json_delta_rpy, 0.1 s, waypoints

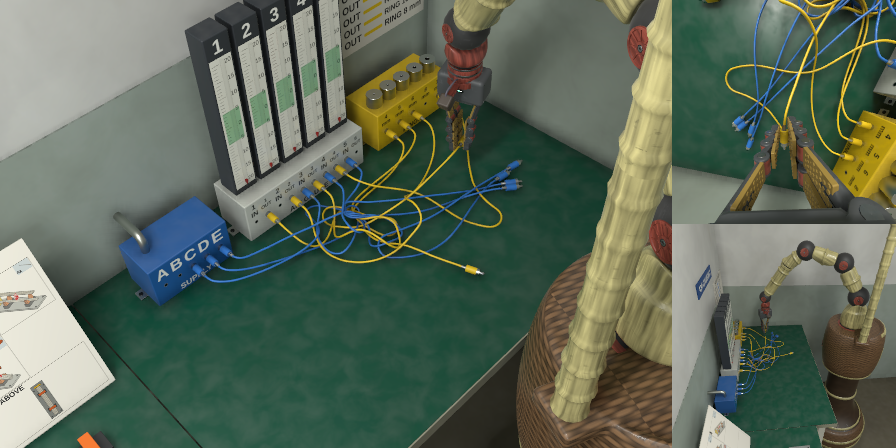R 651 -14 114, 4 -5 -100, 76 65 0, 12. Base. Camera -396 584 1186, 64 -20 -74, -36 -93 -6

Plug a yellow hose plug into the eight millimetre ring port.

{"arm": {"position": {"x": 44.6, "y": -13.7, "z": -0.1}, "rotation": {"roll": -0.2, "pitch": 0.1, "yaw": 23.6}, "grip": 0.00}, "base": {"forward": 0.3, "left": -0.6, "turn_left": 0.0}}
